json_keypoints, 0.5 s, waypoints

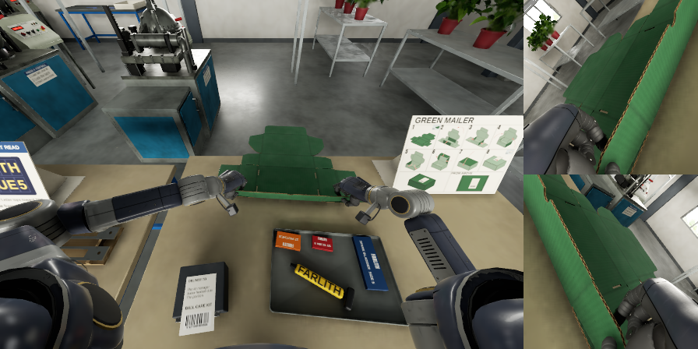R 459 -292 824, 21 -1 -98, 85 49 17, 0, tips 18 36 106, 19 54 108, 6 45 63, -10 43 56, -22 42 51. L 484 89 824, 20 -2 -98, -77 62 -17, 0, tips 18 -35 106, 19 -54 108, 7 -45 63, -10 -43 56, -22 -41 51. Base. Head 0 50. Camera 107 1 1377, 64 0 -77, 0 -100 0
{"right": {"points": [433.8, -290.3, 941.5, 450.2, -296.8, 822.4, 467.3, -286.9, 825.9], "thumb": [17.9, 35.6, 105.9], "index": [18.8, 54.0, 107.9], "middle": [6.5, 45.1, 62.8], "ring": [-9.9, 42.8, 55.8], "little": [-21.8, 41.6, 50.9]}, "left": {"points": [460.0, 91.2, 941.0, 476.7, 95.5, 821.8, 492.0, 83.2, 825.2], "thumb": [18.2, -35.0, 105.7], "index": [18.9, -53.8, 107.5], "middle": [6.6, -44.6, 63.1], "ring": [-10.1, -43.3, 55.7], "little": [-21.9, -41.4, 51.2]}, "base": [0.0, 0.0, 0.000], "head": [0.001, 0.872]}

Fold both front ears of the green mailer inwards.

{"right": {"points": [473.5, -275.1, 951.5, 492.9, -284.9, 833.0, 504.6, -268.8, 835.3], "thumb": [17.6, 40.9, 103.6], "index": [20.2, 48.5, 104.6], "middle": [6.5, 44.4, 63.5], "ring": [-10.0, 43.1, 55.7], "little": [-21.4, 41.6, 50.9]}, "left": {"points": [495.1, 70.9, 951.0, 514.7, 78.3, 832.4, 524.1, 60.4, 834.6], "thumb": [17.9, -39.4, 103.4], "index": [20.0, -48.9, 104.8], "middle": [6.6, -44.7, 63.1], "ring": [-10.2, -43.5, 55.4], "little": [-21.5, -41.4, 51.4]}, "base": [0.3, 0.3, 0.000], "head": [0.012, 0.859]}
